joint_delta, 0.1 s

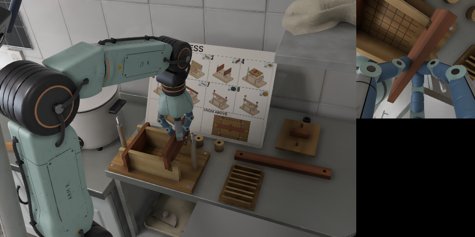R joints -3 -11 110 1 70 76, 342 25 146, -1 3 -100, 30 -95 -3, 6, tips 0 -15 146, 5 7 143, -6 7 143. Torso joints 123. Base. Camera -167 -479 774, 56 54 -63, 64 -76 -9

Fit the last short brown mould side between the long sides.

R500502506500492500496t500520489i485487488m515487488 B500500500
